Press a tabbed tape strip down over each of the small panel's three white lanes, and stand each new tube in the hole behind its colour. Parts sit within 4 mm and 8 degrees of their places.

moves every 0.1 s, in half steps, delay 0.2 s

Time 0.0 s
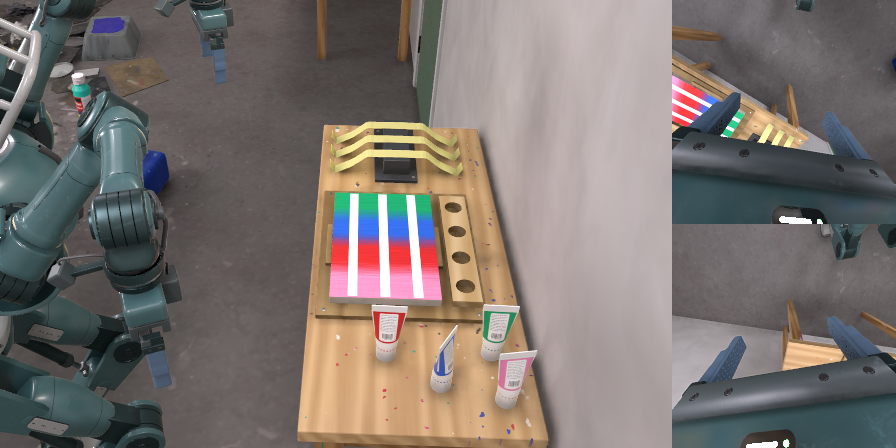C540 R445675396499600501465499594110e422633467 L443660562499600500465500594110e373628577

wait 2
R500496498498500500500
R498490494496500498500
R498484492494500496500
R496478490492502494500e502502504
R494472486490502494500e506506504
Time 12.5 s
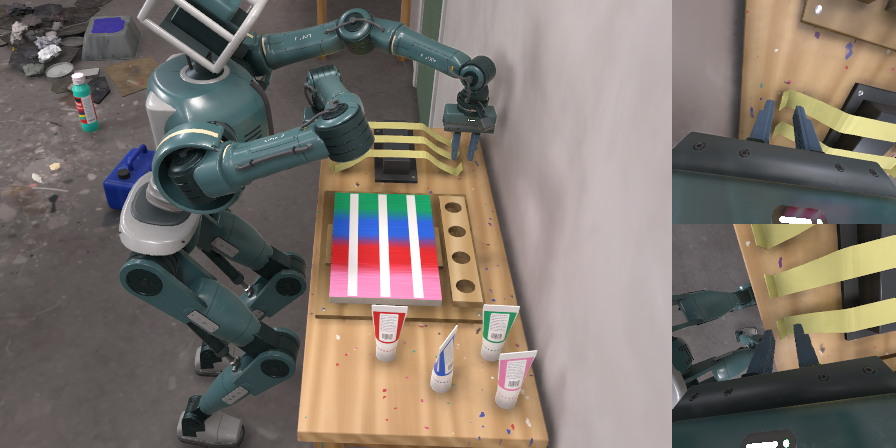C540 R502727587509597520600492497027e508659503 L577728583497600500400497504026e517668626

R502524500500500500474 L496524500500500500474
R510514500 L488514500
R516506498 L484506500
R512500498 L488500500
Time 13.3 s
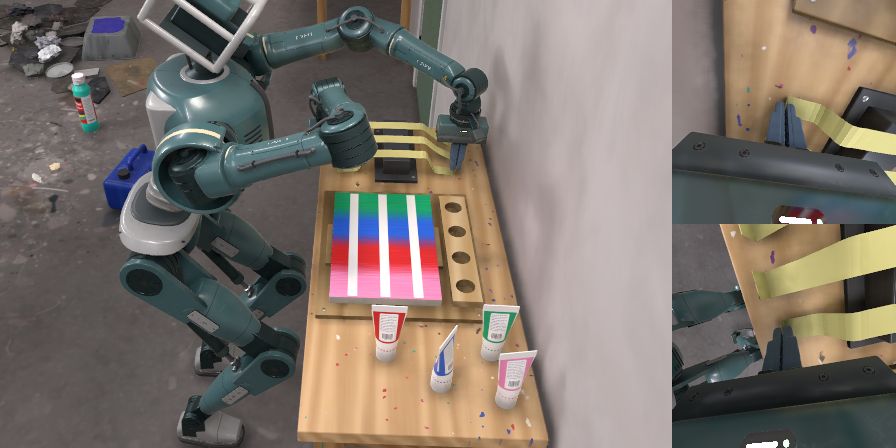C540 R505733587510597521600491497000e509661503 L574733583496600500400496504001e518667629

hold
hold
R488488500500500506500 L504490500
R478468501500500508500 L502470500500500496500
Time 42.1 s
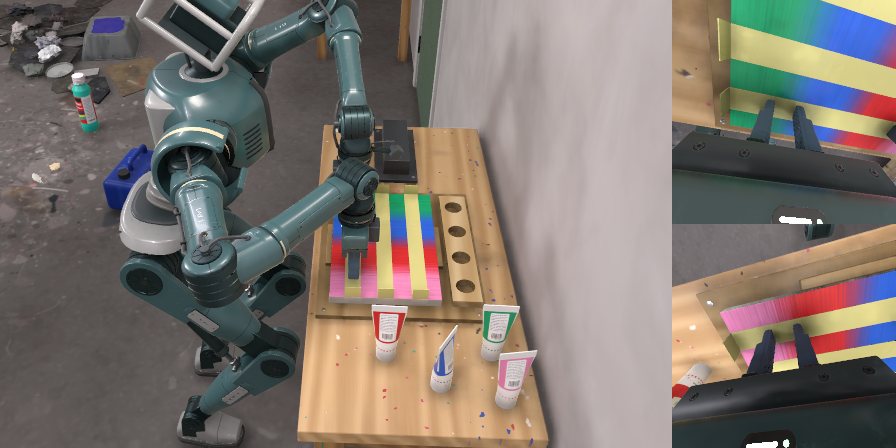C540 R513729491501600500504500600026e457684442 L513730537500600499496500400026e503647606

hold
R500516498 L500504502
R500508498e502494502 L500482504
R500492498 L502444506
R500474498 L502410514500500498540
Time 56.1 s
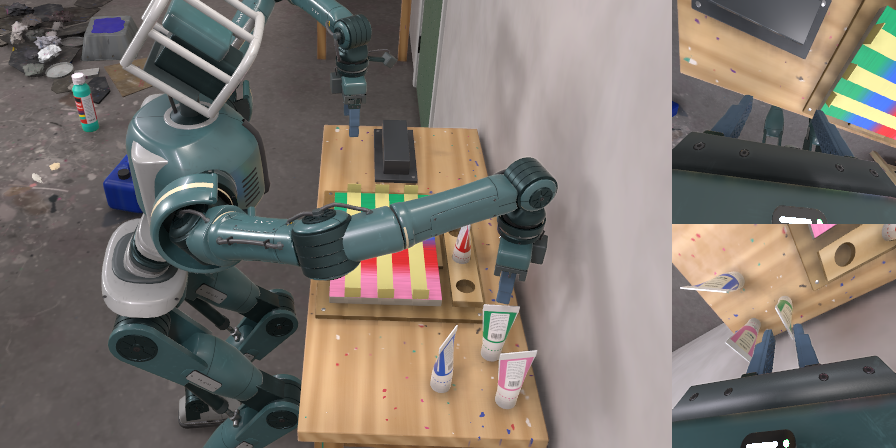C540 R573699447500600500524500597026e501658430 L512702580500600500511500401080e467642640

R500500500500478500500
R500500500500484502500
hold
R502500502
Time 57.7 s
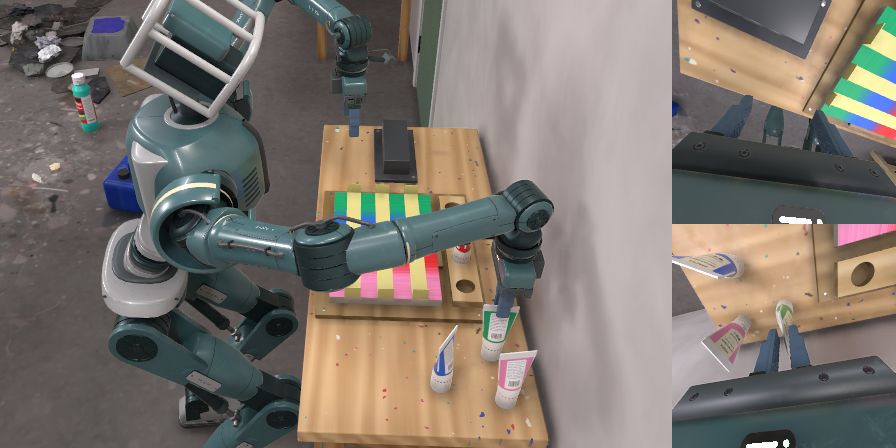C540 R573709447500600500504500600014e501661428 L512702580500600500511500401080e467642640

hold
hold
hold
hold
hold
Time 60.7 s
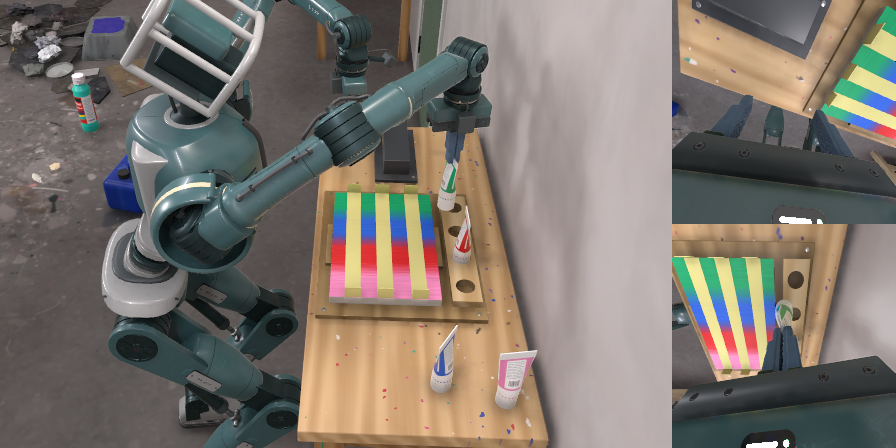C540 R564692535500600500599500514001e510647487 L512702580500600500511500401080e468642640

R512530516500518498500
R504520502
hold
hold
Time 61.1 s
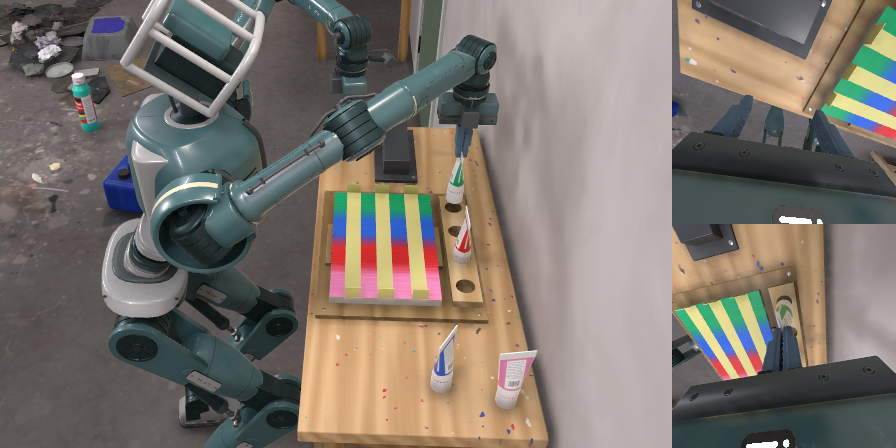C540 R568698543500600499600500497001e512652494 L512702580500600500511500401080e468642640

hold
R500508500
R498516500
R498522500
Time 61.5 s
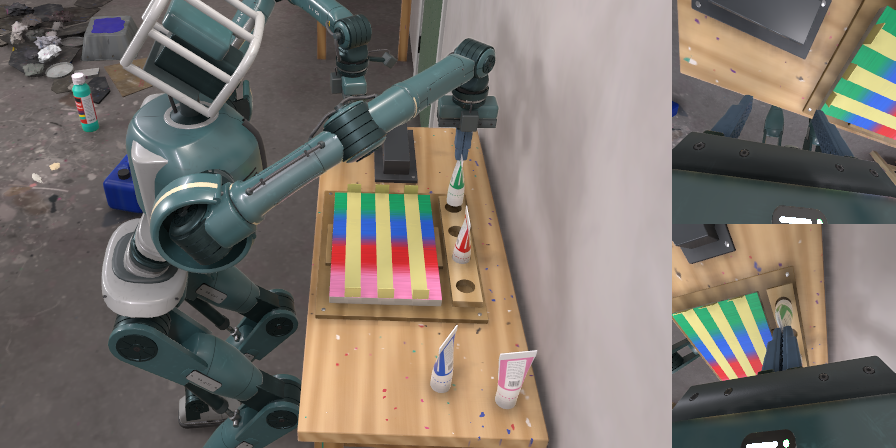C540 R568698542501600500600499497001e512652494 L512702580500600500511500401080e467642640

R500522500
R502522500
R500520500
R500518500
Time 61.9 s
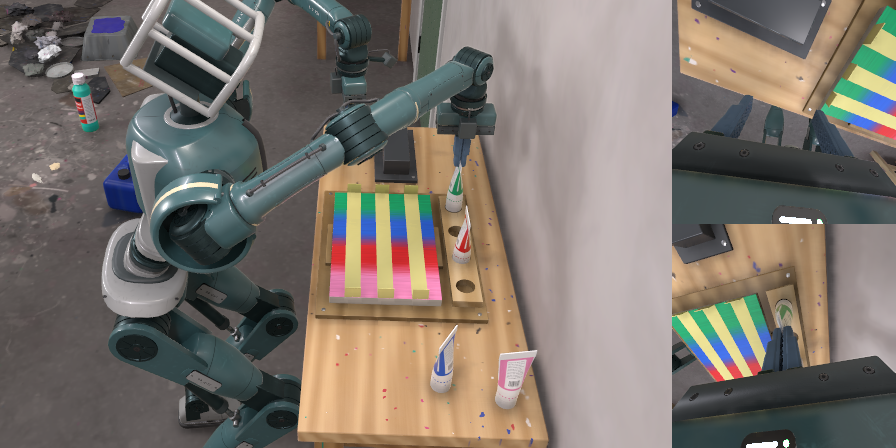C540 R568703543500600500600500497001e513653492 L512702580500600500511500401080e467642640

R500516500
R500510500
R500506500
hold
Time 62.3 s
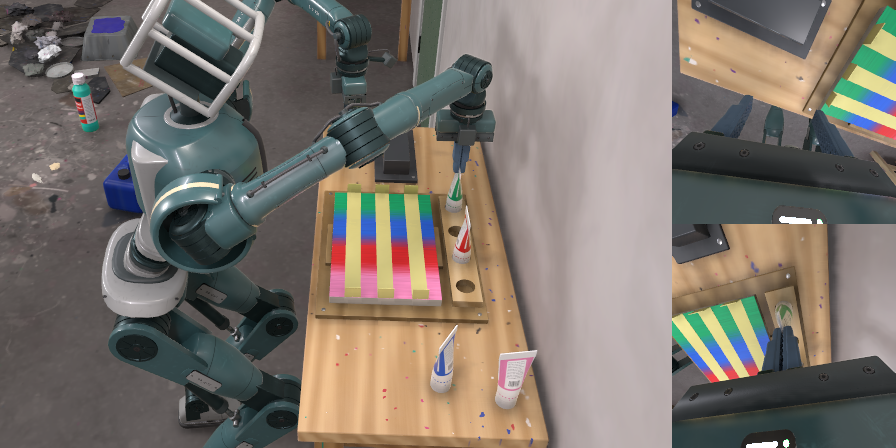C540 R568706543501600500600499497001e513653491 L512702580500600500511500401080e467642640

R500506500500500502500
hold
hold
R498506500500500500513
hold
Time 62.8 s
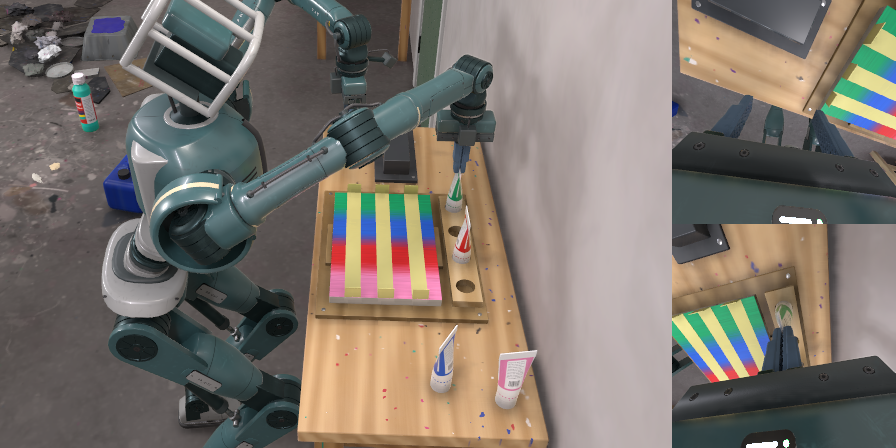C540 R568706542500600500600500497001e513653491 L512702580500600500511500401080e468642640

hold
hold
R502496500500500500512
R502480500
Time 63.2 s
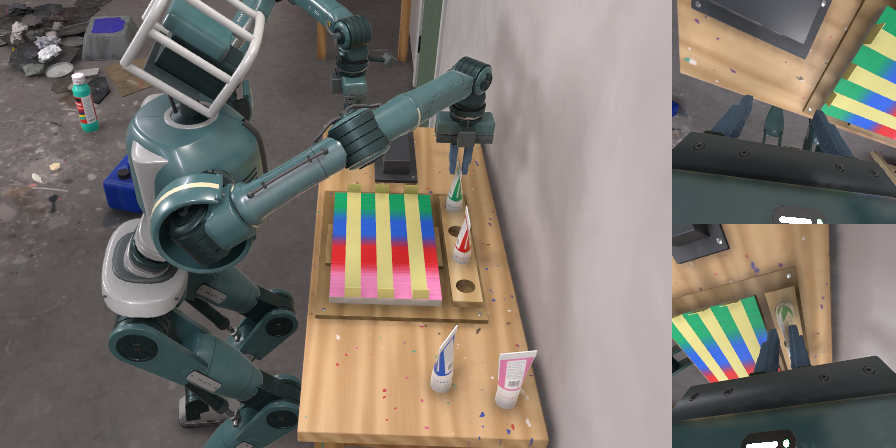C540 R568707543500600500600500497014e513653491 L512702580500600500511500401080e467642640

R500464496
R501454470500492500500
R502456438500482500500
R506472408500472500500e492470426
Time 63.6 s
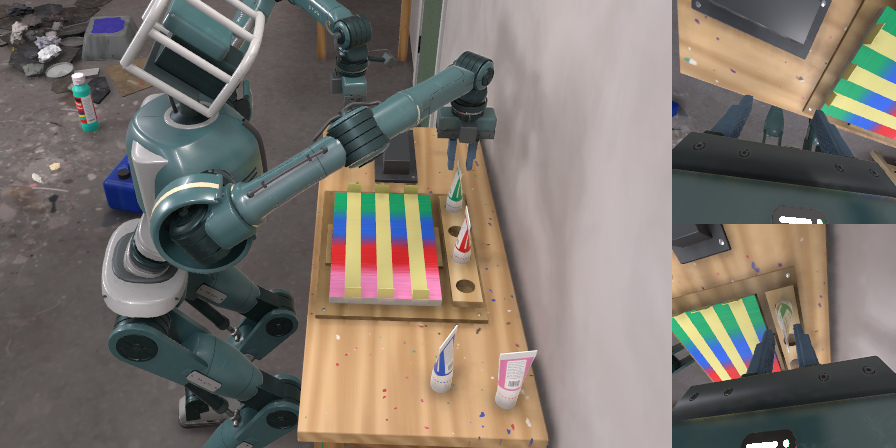C540 R568702542500600500600500497026e512651490 L512702580500600500511500401080e467642640

R507492392500468502500e492476412
R507502384500466502500
R507504382498466502500
R507502384498466500500
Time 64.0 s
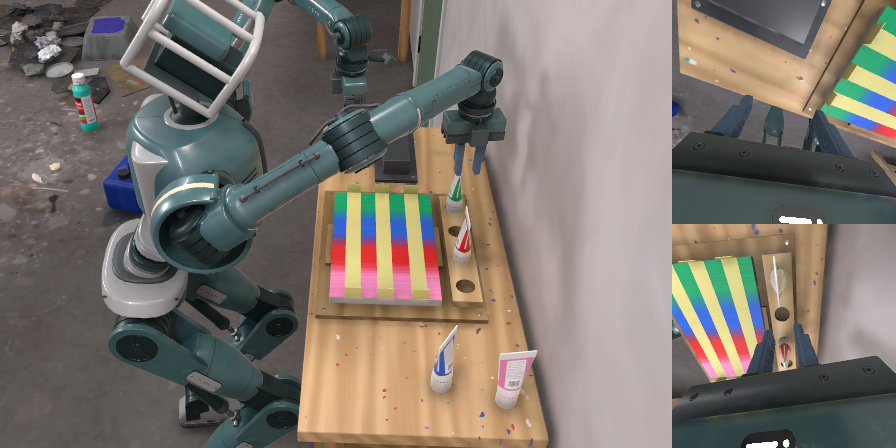C540 R569697522500600500598500517026e511646472 L512702580500600500511500401080e467642640

R507502386500466500500
R507502384500466500500e482508422
R507504384500466502500e480510429
R507502386498464502500e482512438
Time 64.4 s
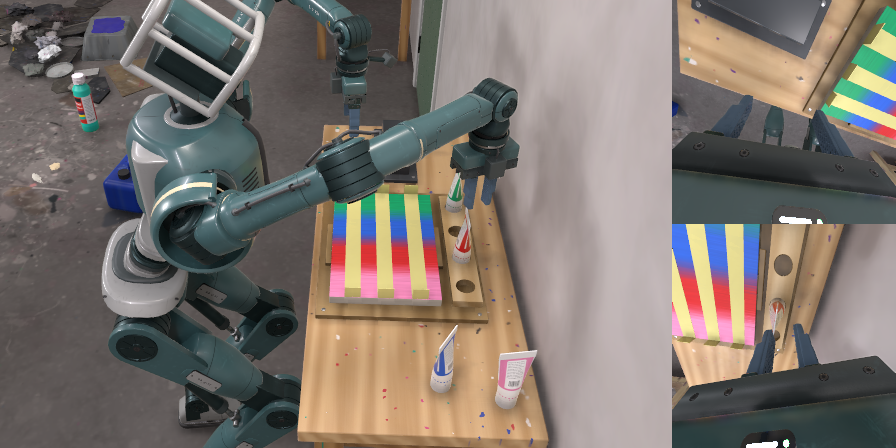C540 R570698498501600501591499542026e508648453 L512702580500600500511500401080e467642640

R507502384498464500500
R507502384500466500500
R507504384500466502500
R507504386500466502500
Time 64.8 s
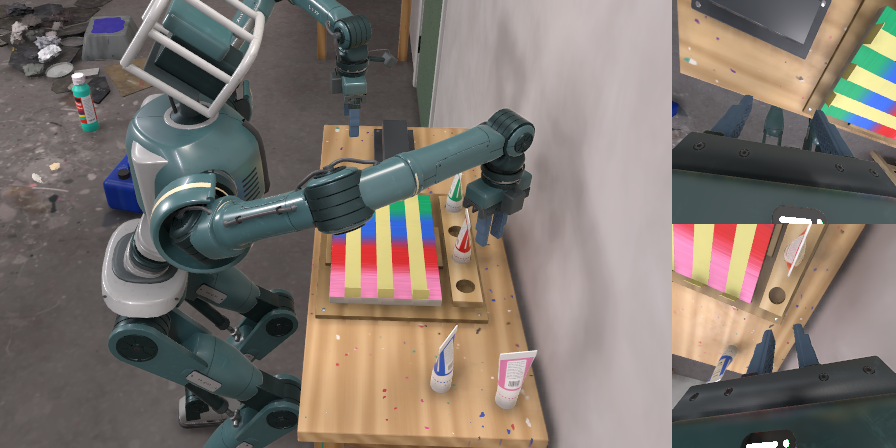C540 R572698473501600500577499563026e503651440 L512702580500600500511500401080e467642640

R507502386498466500500e485516464
R507502386498466500500e487514472
R507502384500464500500
R507504386500464500500
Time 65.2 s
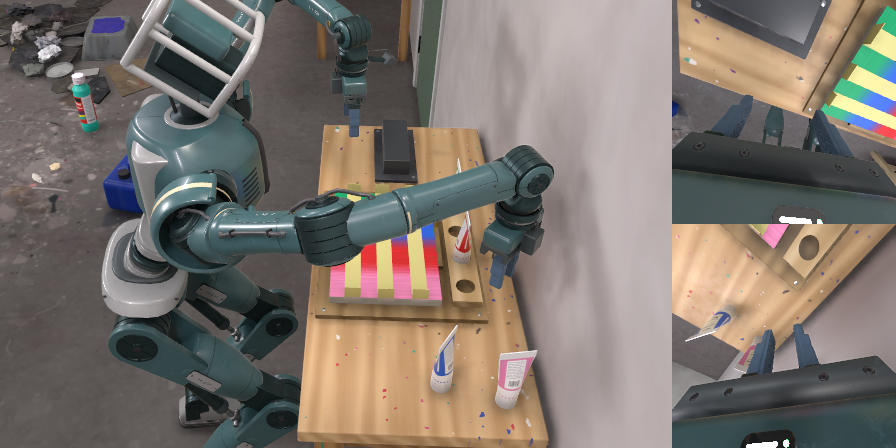C540 R573699449500600500560500580026e500655432 L512702580500600500511500401080e467642640

R507502394500468500500
R504500418498474500500
R503500446498482500500
R503500472498490500500
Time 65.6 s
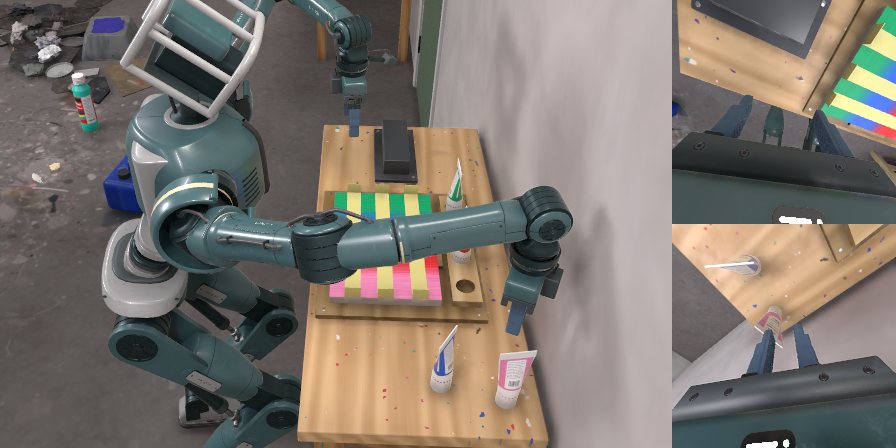C540 R574699426500600501539499592026e501660429 L512702580500600500511500401080e467642640

hold
hold
hold
hold
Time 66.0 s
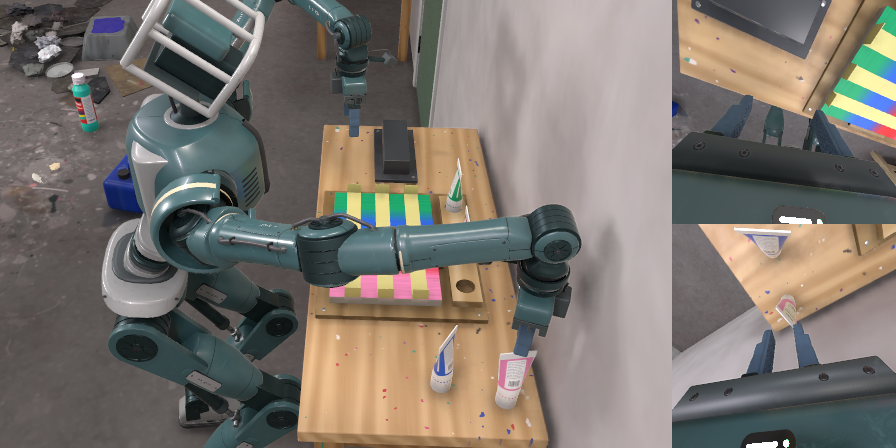C540 R575699421500600500533500594026e502661430 L512702580500600500511500401080e467642640

R494500510500496500500
R485498524500488500500
R475496541500480500500
R467494553500474500500
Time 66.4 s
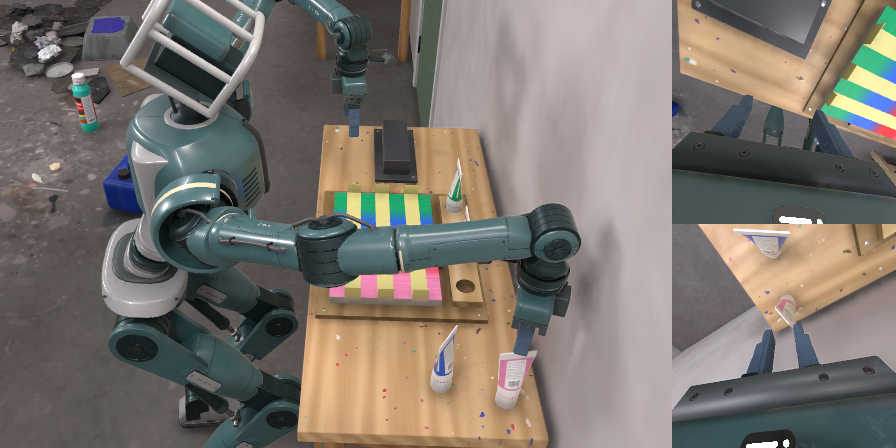C540 R574699422500600500531500595026e500660428 L512702580500600500511500401080e467642640

R462494561502470500500
R462494561502470500500
R471494547500476502500
R481496532500484502500
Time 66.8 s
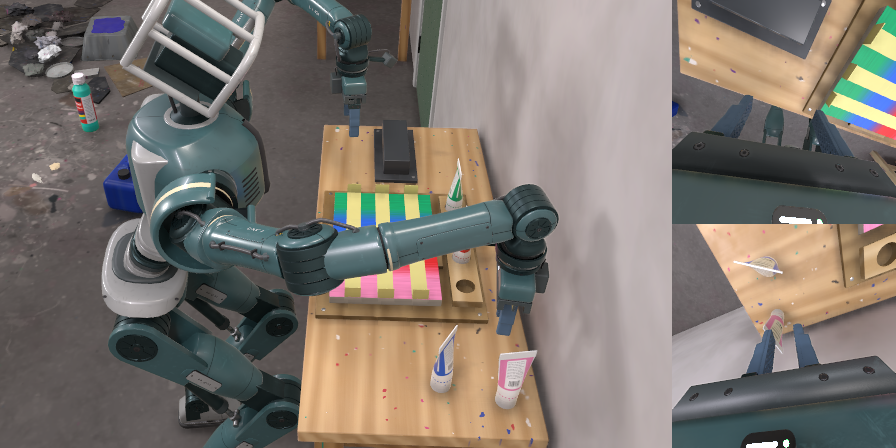C540 R567698433501600500512500599026e493659422 L512702580500600500511500401080e467642640

R492498516502492500500
R498500506
hold
hold
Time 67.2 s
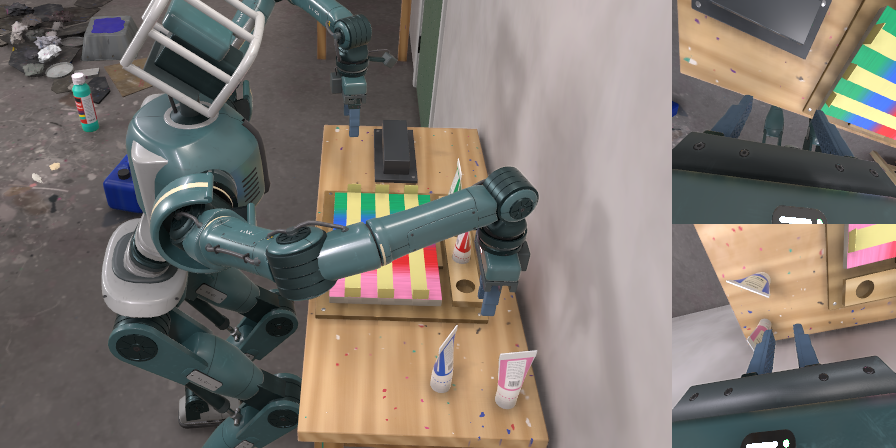C540 R563697439501600500502500600026e492658421 L512702580500600500511500401080e467642640

R500500500
hold
B499497502
B498491505
B497484509
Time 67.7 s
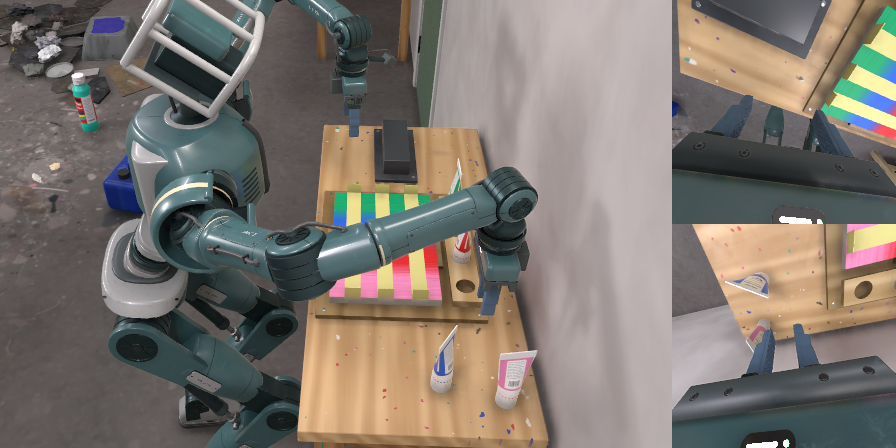C540 R564697439500600500502500600026e492658421 L512702580500600500511500401080e467642640

B496477512
B496472515
B495468517
B494465519
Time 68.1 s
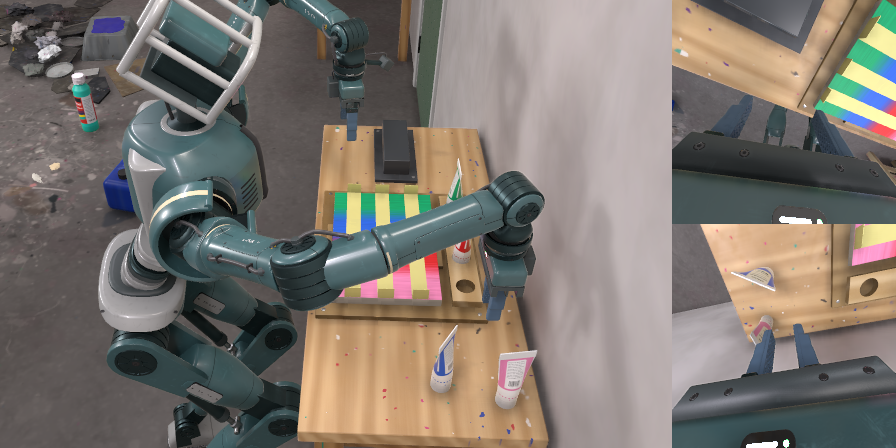C540 R566697435500600500499500600026e495658414 L510702574500600500514500401080e463642633

B494464520
B494465519
B495467518
B495470517
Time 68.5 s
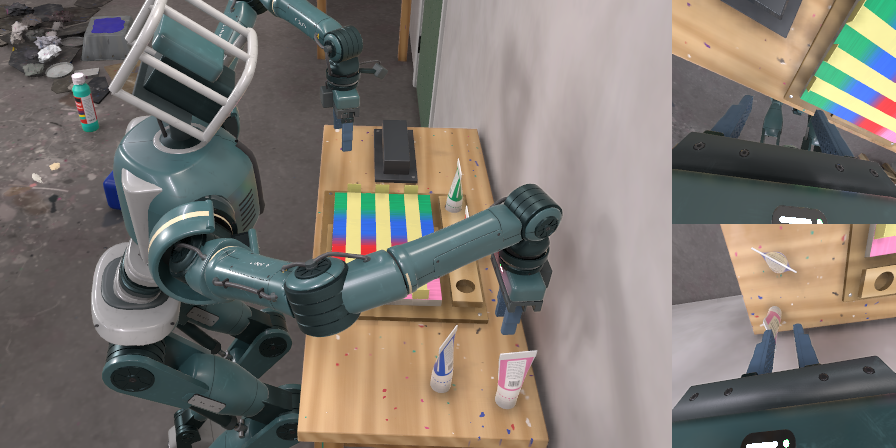C540 R570697428500600501493499600026e501658403 L507702563500600500520500402080e457642619

B496474515
B496480511
B498486507
B499493504
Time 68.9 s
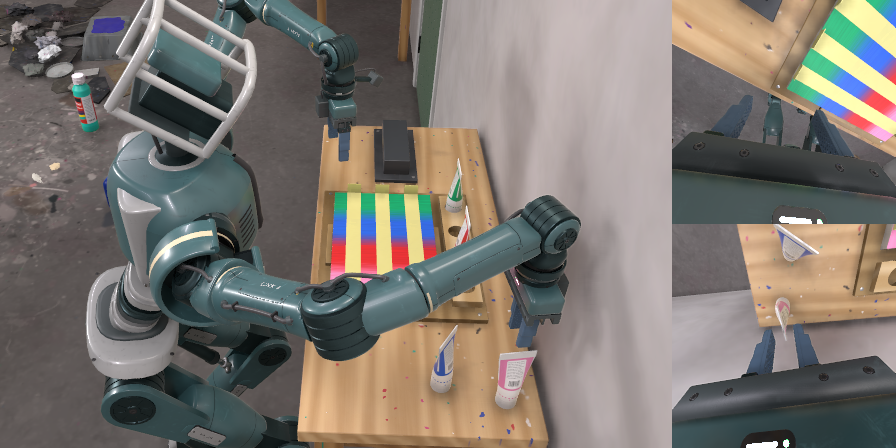C540 R574697423500600501489499599026e506658395 L505702555500600500524500403080e452642609

hold
hold
hold
hold
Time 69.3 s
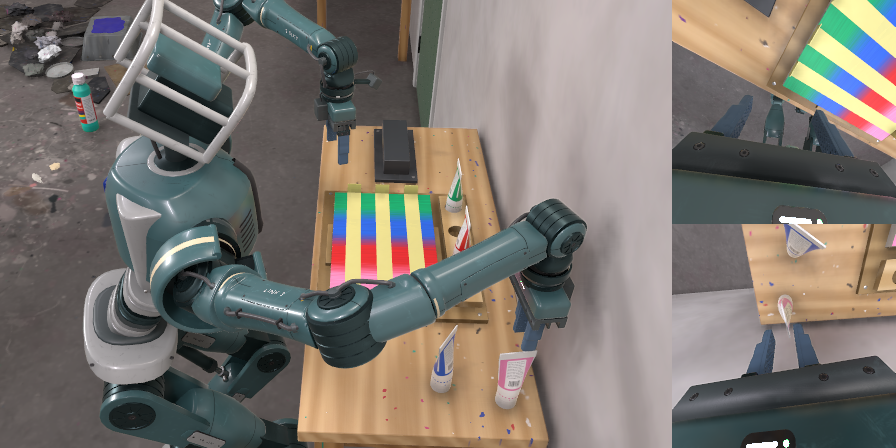C540 R575697422500600501488500599026e507658394 L505702554500600500525500403080e452642607

R500502500
R500514502500498500500
R500528502500498500488
R500540502500496500500
R498546502
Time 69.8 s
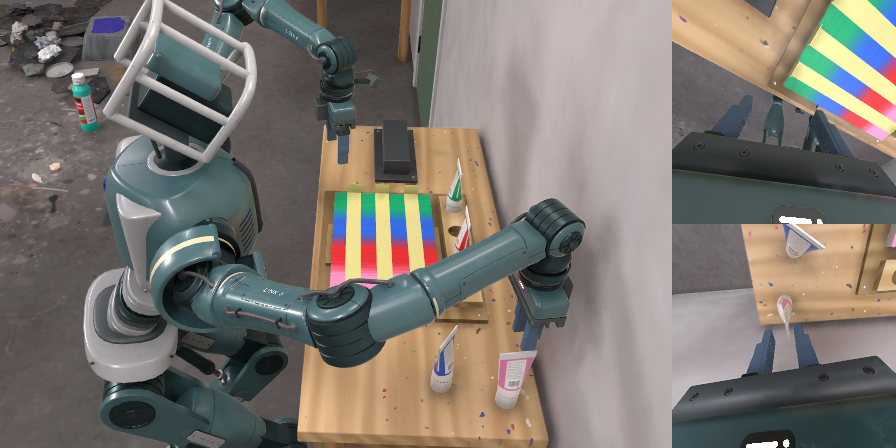C540 R575699422500600501487500599026e507660393 L505702554500600500525500403080e452642608

R500542500
R500532500
R500518500
hold
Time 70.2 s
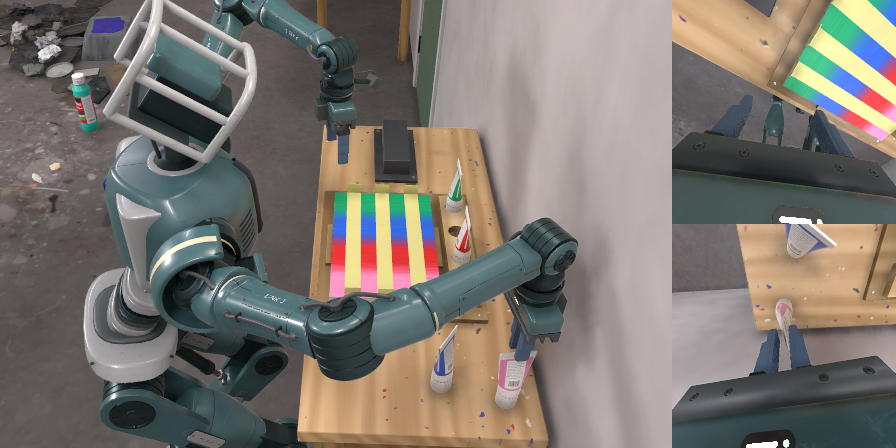C540 R575708422501600501486500599014e507663391 L505702554500600500525500403080e452642607

hold
R500498500500500500486
hold
hold
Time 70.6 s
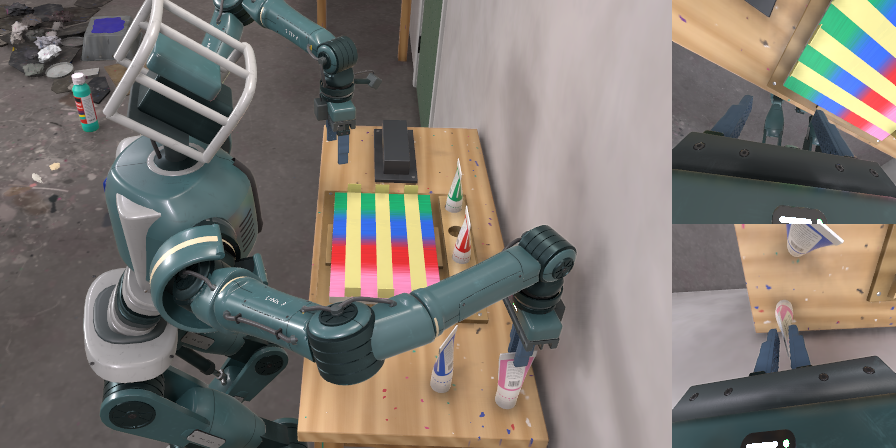C540 R575709422500600500486500599009e507663391 L505702554500600500525500403080e452642607

hold
hold
R500500500
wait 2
R500484500500502500500
R500468500500506500500
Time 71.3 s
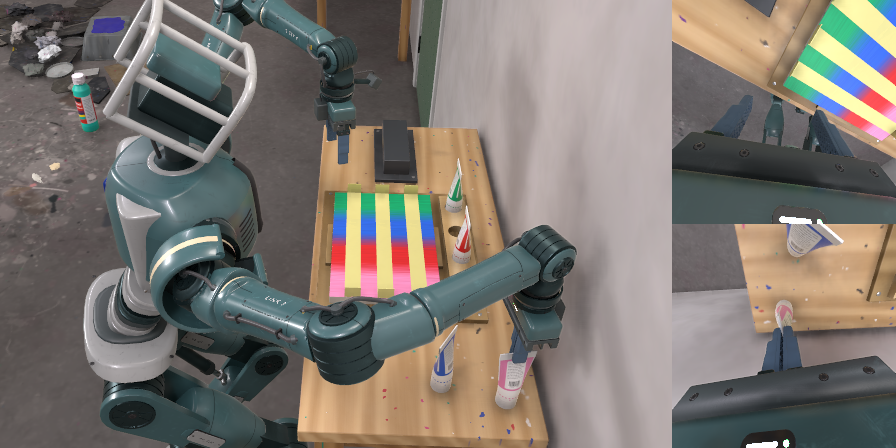C540 R575709422500600500486500599001e507663391 L505702554500600500525500403080e452642607

R500452502500518500500
R498446502498530500500
R500444506498536500500e500470520
R498450512500538500500e500470520
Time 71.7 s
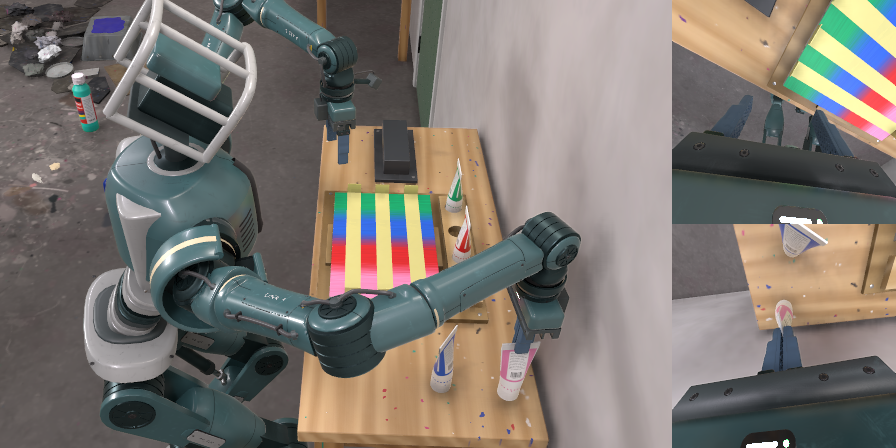C540 R575701423500600500498500600001e507660393 L505702554500600500525500403080e452642607

R495462524500538500500
R495474536500538498500
R493486550500538498500
R491494558500538500500
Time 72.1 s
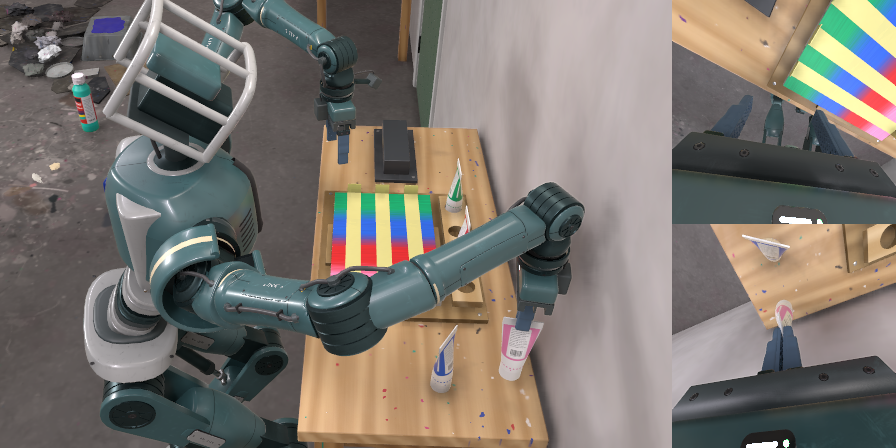C540 R574692427500600500525500597001e508655397 L505702554500600500525500403080e452642607

R490500562500538500500
R492500562500540500500
R490500562500540500500e507482528
R490500562500538500500e505480530
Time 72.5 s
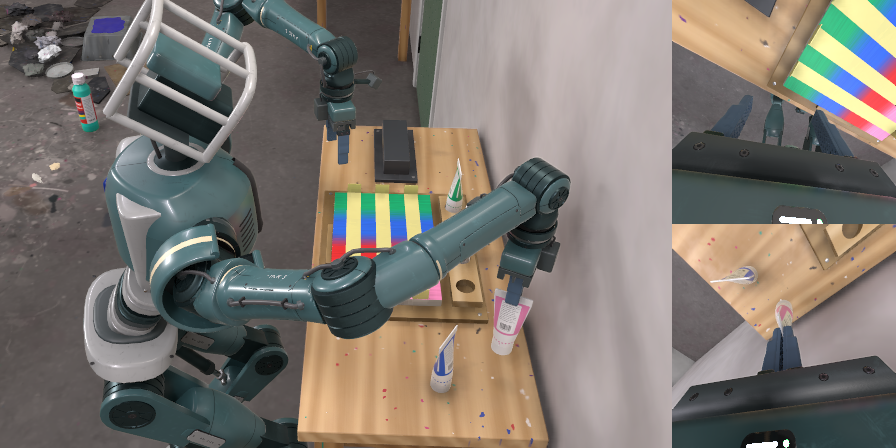C540 R572692440500600500551500586001e509652402 L505702554500600500525500403080e452642607

R491500560500538500500e505482530
R491500560500538500500e507484532
R490500562500538498500
R492500562500538498500
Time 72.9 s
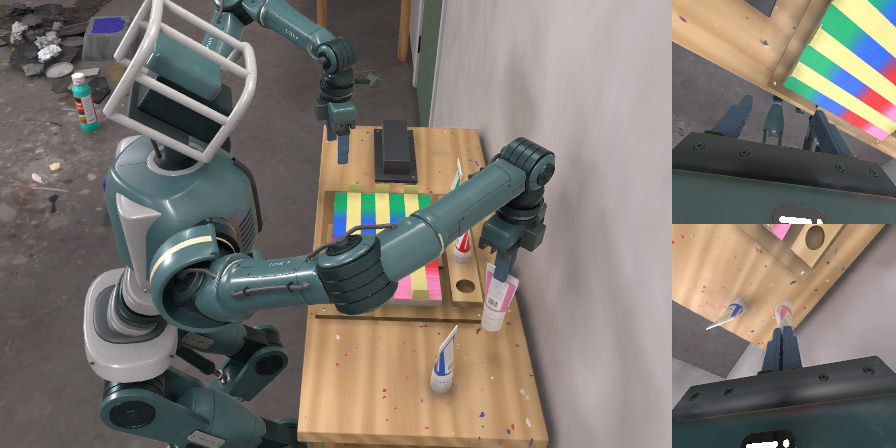C540 R570692453500600499573500568001e511648409 L505702554500600500525500403080e452642607

R490498562500540500500
R490498562502540500500
R490498562502538498500
R493500560500538500500
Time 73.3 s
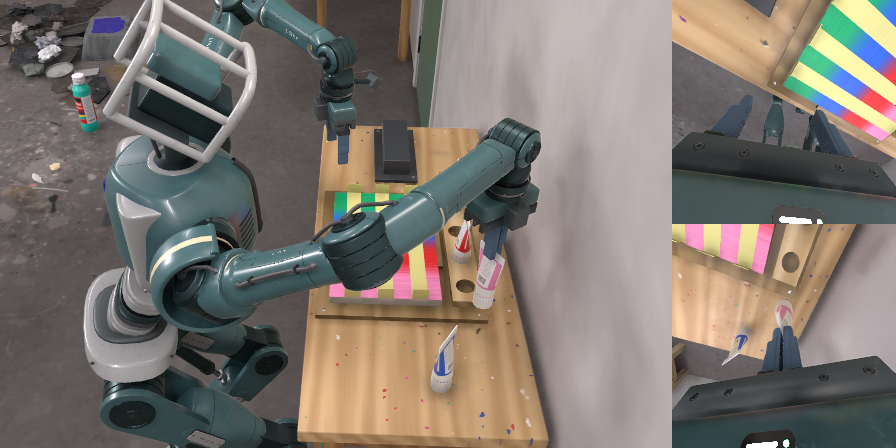C540 R568692466500600499589500545001e513646417 L505702554500600500525500403080e452642607

R492502562500538500500e503484548
R493504558500538500500
R493514544500538498500
R495526528500536498500
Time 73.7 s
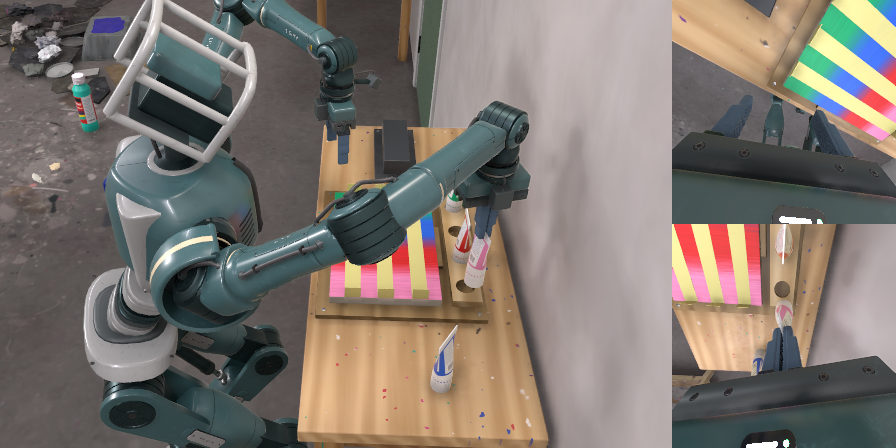C540 R567692479500600499598500519001e514643426 L505702554500600500525500403080e452642607

R498530514500528500500e510514500
R500524504502518500500e512518492
R500516500500510500500e506512492
hold
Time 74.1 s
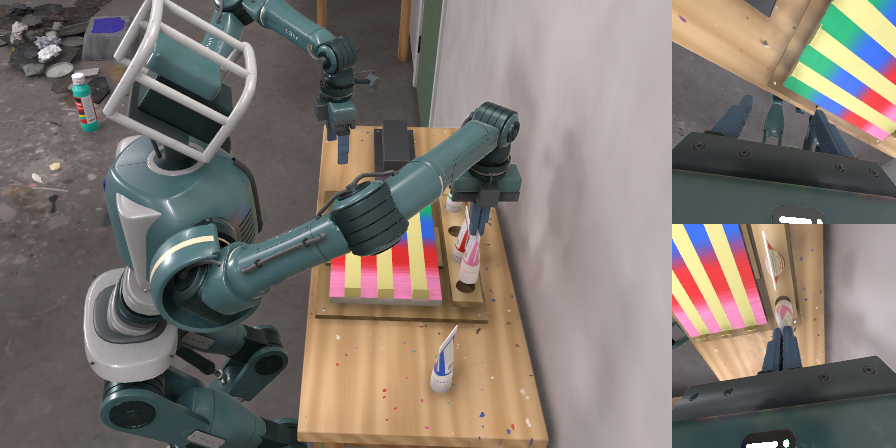C540 R566698483500600500600500498001e516645427 L505702554500600500525500403080e452642607

R498500500500500500500
hold
hold
R500502502
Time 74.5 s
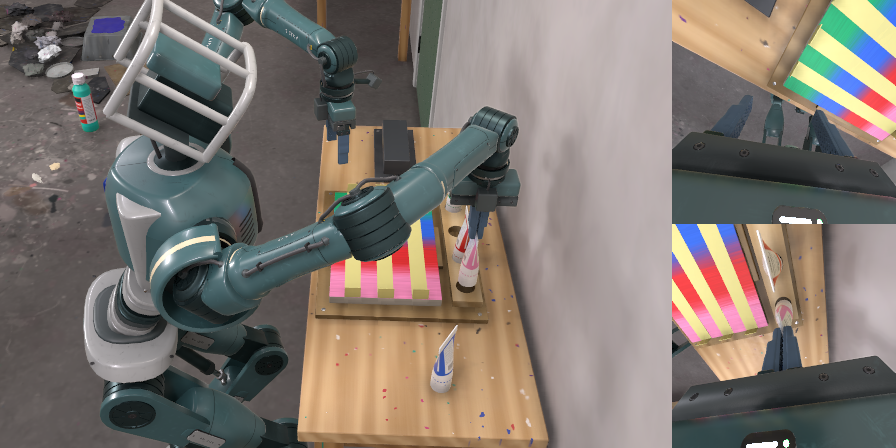C540 R566699482500600500600500496001e516645427 L505702554500600500525500403080e452642608

R498508504
R498516504
R500520502
R502522500
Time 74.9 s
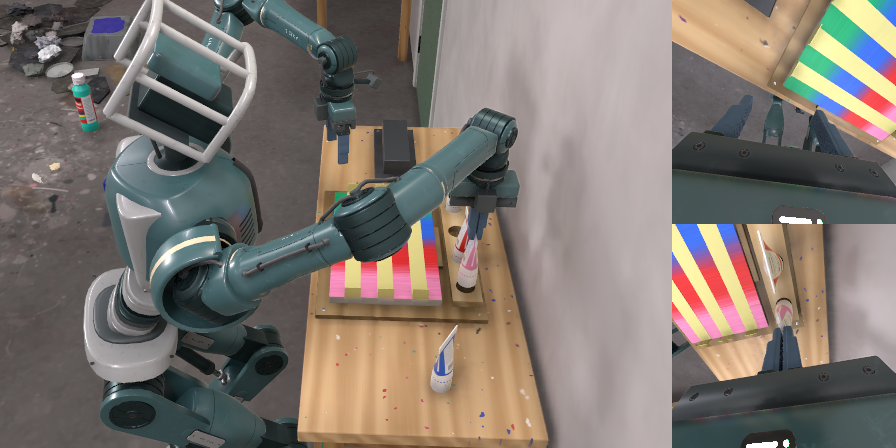C540 R566700483500600500600500496001e516646427 L505702554500600500525500403080e452642608

R500520500
R500518500
R500516500
R500512498
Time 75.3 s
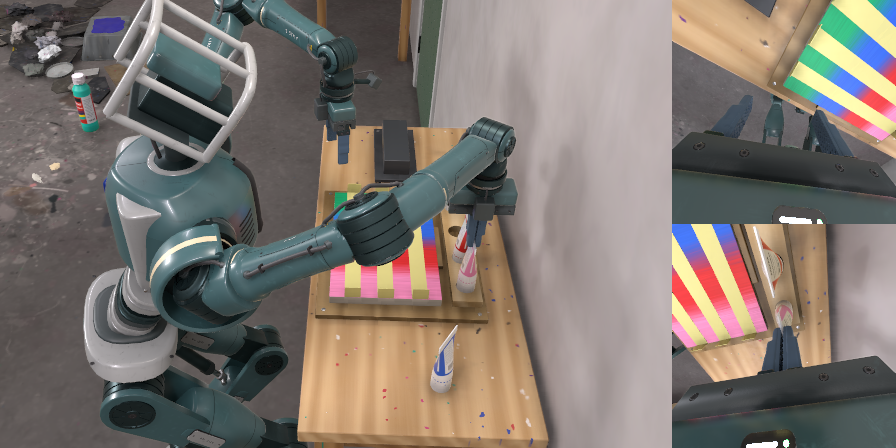C540 R566705483500600500600500496001e517647426 L505702554500600500525500403080e452642608

hold
hold
hold
R500500500500500500513
hold
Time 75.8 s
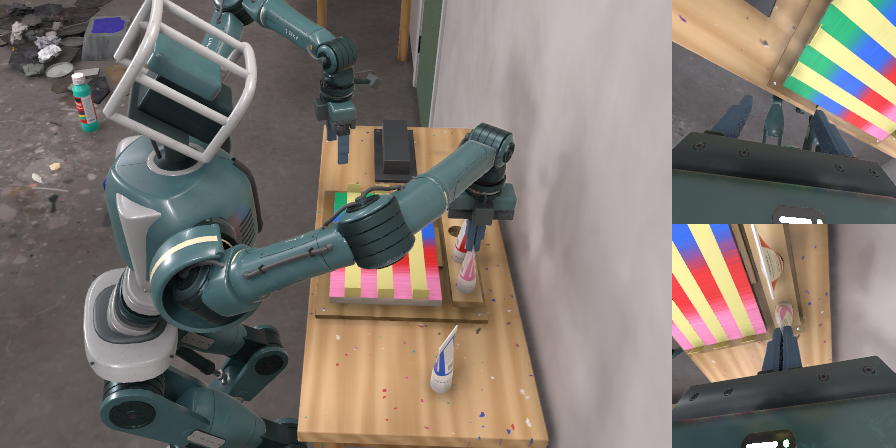C540 R566706483500600500600500496001e517648426 L505702554500600500525500403080e452642608

hold
hold
R500490500500500500512
R500474502
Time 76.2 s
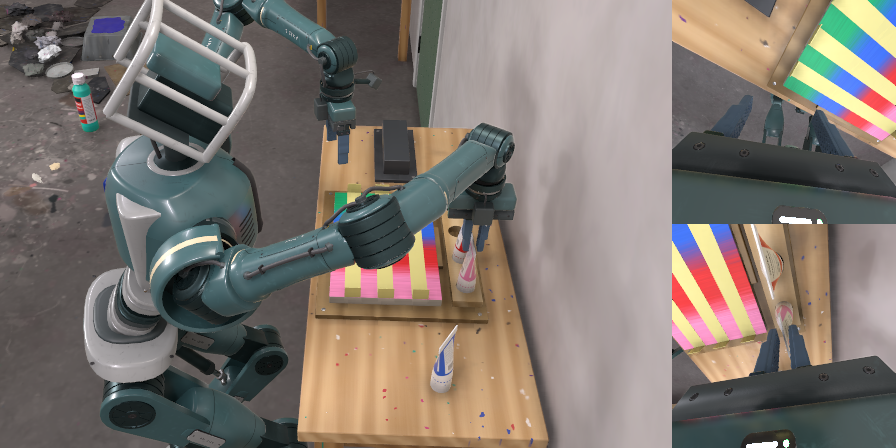C540 R566706483500600500600500496014e517648426 L505702554500600500525500403080e452642608

R496460490500502500500
R489452466500508500500
R480460437500514500500
R470482415500518500500
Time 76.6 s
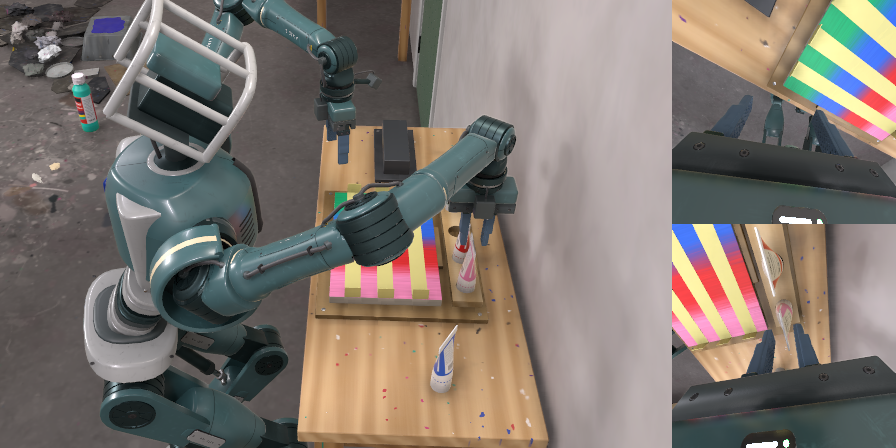C540 R565700481500600500600500495026e515645424 L505702554500600500525500403080e452642608

R468502403500522502500e468514407
R469506397500524502500
R467506397500522500500
R464506399500522500500e456534413
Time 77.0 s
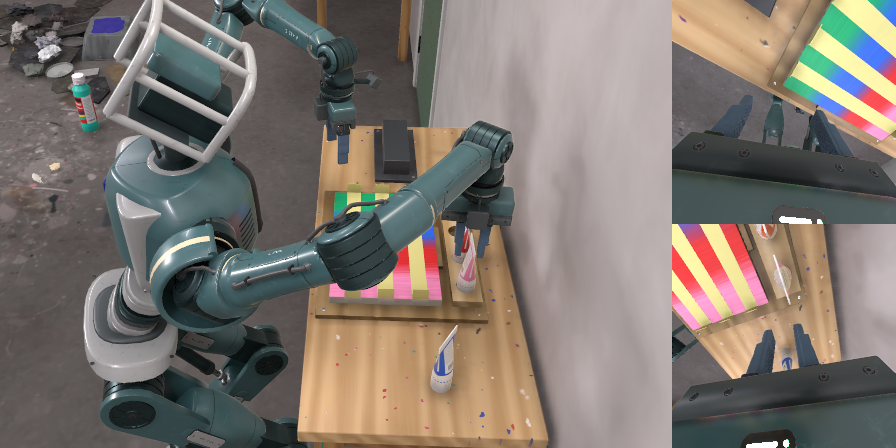C540 R559697464500600500598500481026e508647406 L505702554500600500525500403080e452642608

R466506399500522500500e460546417
R470504403498522502500
R474504417498518502500
R479504441500514500500
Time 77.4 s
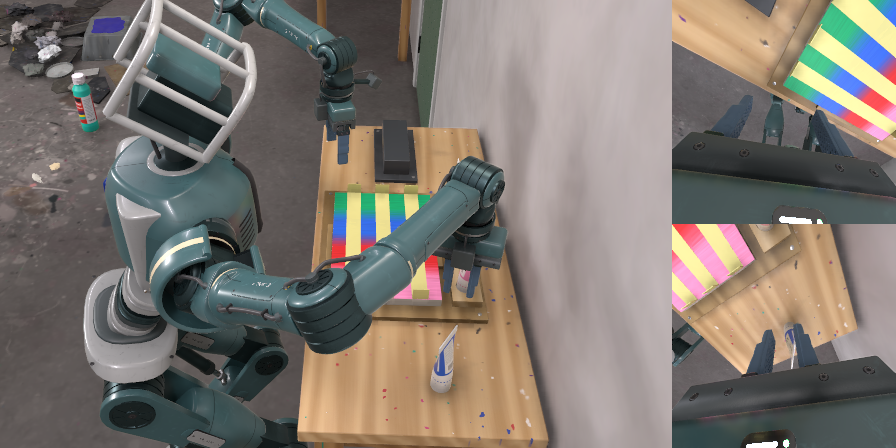C540 R552698442501600501594500466026e499656388 L505702554500600500525500403080e452642608

R489502466500508500500
hold
R500500498
hold
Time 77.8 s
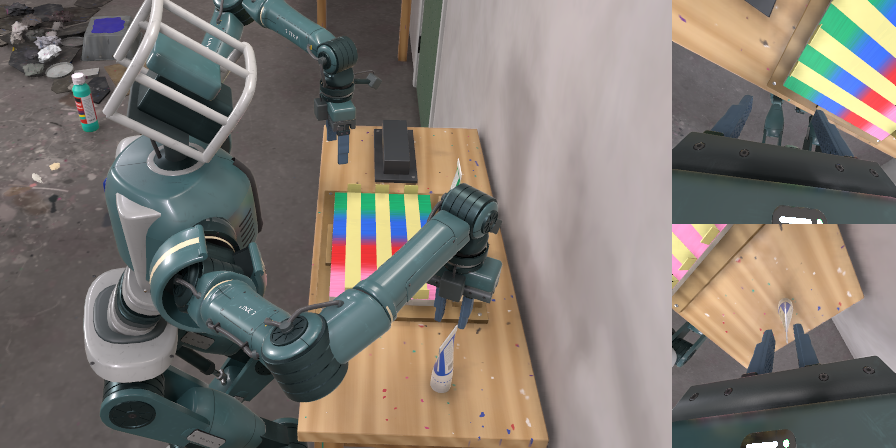C540 R549699431500600500590500457026e494660382 L505702554500600500525500403080e452642608

R500500500
R500500500500504500500
R500500500500508500500
R500504498500514500500
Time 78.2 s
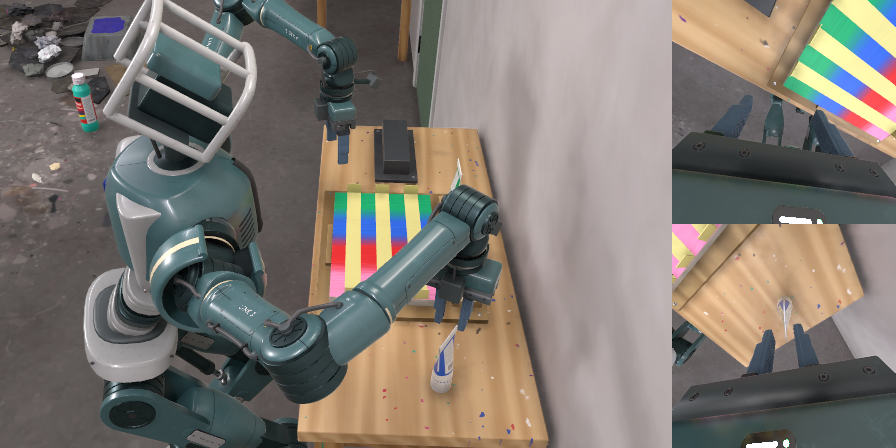C540 R549699431500600500590500457026e494660382 L505702554500600500525500403080e452642608

R500510498500520500500
R502520498500520500488
R502534500500512500500
R500542500500506500500
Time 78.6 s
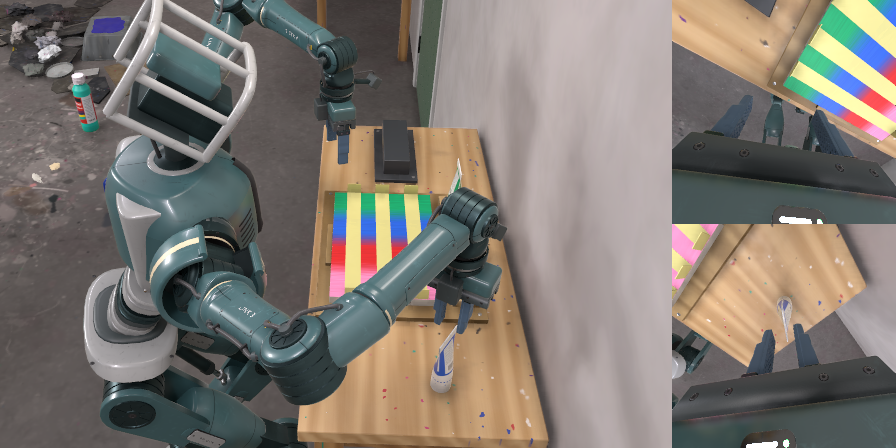C540 R549701431500600500584500446025e494661382 L505702554500600500525500403080e452642608

R500540498
R500526498
hold
hold
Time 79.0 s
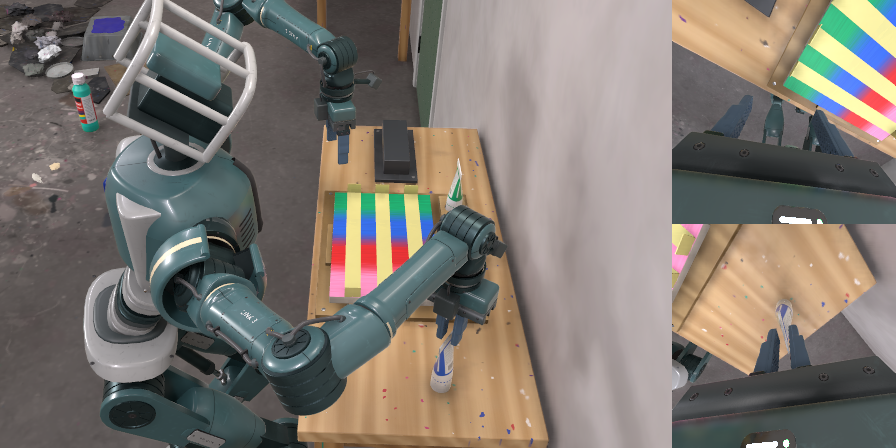C540 R549708431500600500583500444014e494664380 L505702554500600500525500403080e452642608

hold
R500500500500500500486
hold
hold
